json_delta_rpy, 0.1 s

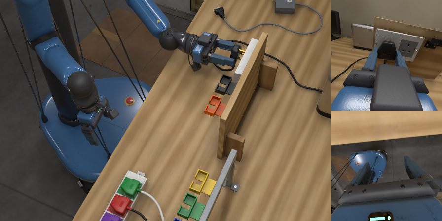R 305 -336 886, 11 3 -99, 9 -100 -2, 94. L 601 19 989, 99 0 11, 0 -100 0, 49. Base. Camera 903 -990 2241, -27 49 -83, 90 43 -4

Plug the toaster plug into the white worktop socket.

{"left": {"position": {"x": 3.4, "y": -0.3, "z": -0.9}, "grip": 0.42}}
